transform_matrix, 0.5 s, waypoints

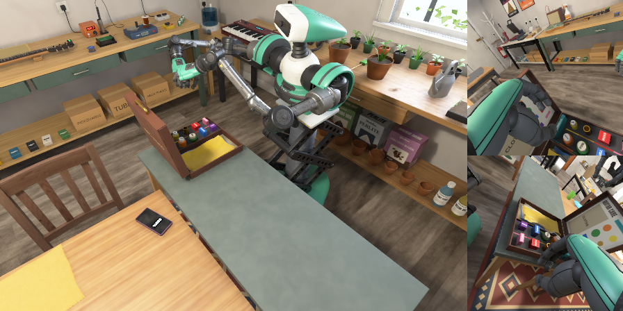R 469 -406 976, 3 8 -100, 22 97 9, 14, tips 15 32 124, 23 61 126, 6 62 125, -10 40 66, -21 39 59. L 565 -125 1130, 1 -33 -94, -80 56 -20, 32, tips 15 -23 124, 24 -70 125, 7 -70 125, -10 -40 66, -21 -39 59. Base. Camera 935 900 1717, -36 -64 -68, -85 52 -4
right matrix: -0.976 0.218 0.026 0.469 0.220 0.972 0.084 -0.406 -0.007 0.087 -0.996 0.976; gripper: 0.014; thumb: 0.015 0.032 0.124; index: 0.023 0.061 0.126; middle: 0.006 0.062 0.125; ring: -0.010 0.040 0.066; little: -0.021 0.039 0.059
left matrix: -0.599 -0.801 0.007 0.565 -0.757 0.563 -0.333 -0.125 0.262 -0.205 -0.943 1.130; gripper: 0.032; thumb: 0.015 -0.023 0.124; index: 0.024 -0.070 0.125; middle: 0.007 -0.070 0.125; ring: -0.010 -0.040 0.066; little: -0.021 -0.039 0.059
base: 0.000 0.000 0.000

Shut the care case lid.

right matrix: -0.976 0.219 0.021 0.470 0.220 0.972 0.083 -0.406 -0.002 0.086 -0.996 0.976; index: 0.023 0.062 0.126; middle: 0.006 0.062 0.126
left matrix: -0.198 -0.935 0.295 0.700 -0.910 0.064 -0.409 -0.089 0.363 -0.349 -0.864 1.179; gripper: 0.031; middle: 0.006 -0.070 0.125; ring: -0.010 -0.041 0.065
